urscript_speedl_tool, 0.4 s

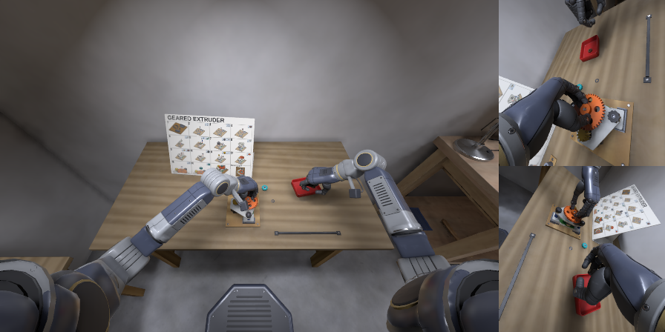R 250 606 371, -1 100 0, -94 -1 33, 10, tips 17 29 107, 17 65 108, 6 43 74, -10 40 66, -22 39 59. L -5 637 359, 0 100 0, -76 0 -64, 19, tips 15 -28 124, 24 -62 126, 6 -62 125, -10 -42 57, -22 -41 52. Base. Head 0 50. Camera 733, 0 77 64, 100 0 0

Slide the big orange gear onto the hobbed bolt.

speedl(in_tool([0.000, 0.000, 0.000, 0.00, 0.00, 0.00]), a=5) # right
rq_move(227) # right
set_thumb([0.000, 0.000, 0.000]) # right
set_index([0.000, 0.000, 0.000]) # right
set_middle([0.000, 0.000, 0.000]) # right
set_ring([0.000, 0.000, 0.000]) # right
set_little([0.000, 0.000, 0.000]) # right
speedl(in_tool([-0.002, -0.001, 0.007, 0.00, 0.00, 0.00]), a=5) # left
rq_move(243) # left
set_thumb([0.000, 0.000, 0.000]) # left
set_index([0.000, 0.000, 0.000]) # left
set_middle([0.000, 0.000, 0.000]) # left
set_ring([0.000, 0.000, 0.000]) # left
set_little([0.000, 0.000, 0.000]) # left
set_base([0.000, 0.000, 0.000])
set_head([0.00, 0.00])
